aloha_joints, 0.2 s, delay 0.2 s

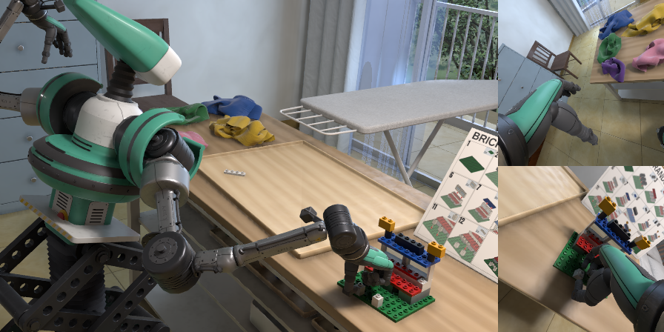R joints 144 137 -95 96 88 -81 -36, 255 -675 14, 3 -1 -100, 99 -10 3, 15, tips 17 25 107, 17 68 108, 7 44 74, -10 41 65, -22 40 58. L joints 115 132 -32 122 111 -111 21, 196 471 289, -2 0 -100, -90 -43 2, 96, tips 15 12 123, 21 -106 124, 4 -106 125, -13 -107 122, -28 -104 102. Torso joints 112. Base. Camera -658 -1230 719, 66 65 -39, 72 -70 5
[2.007, 2.298, -0.555, 2.138, 1.934, -1.930, 0.373, 1.00, 0.015, 0.012, 0.123, 0.021, -0.106, 0.124, 0.004, -0.106, 0.125, -0.013, -0.107, 0.122, -0.028, -0.104, 0.102, 2.519, 2.391, -1.653, 1.678, 1.537, -1.414, -0.635, 0.16, 0.017, 0.025, 0.107, 0.017, 0.068, 0.108, 0.007, 0.044, 0.074, -0.010, 0.041, 0.065, -0.022, 0.040, 0.058, 0.112, 0.000, 0.000, 0.000]

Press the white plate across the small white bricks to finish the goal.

[2.007, 2.298, -0.554, 2.137, 1.934, -1.931, 0.373, 1.00, 0.015, 0.012, 0.123, 0.021, -0.106, 0.124, 0.004, -0.106, 0.125, -0.013, -0.107, 0.122, -0.028, -0.104, 0.102, 2.503, 2.337, -1.550, 1.718, 1.550, -1.512, -0.553, 0.16, 0.017, 0.025, 0.107, 0.017, 0.068, 0.108, 0.007, 0.043, 0.073, -0.010, 0.040, 0.066, -0.021, 0.039, 0.060, 0.112, 0.000, 0.000, 0.000]
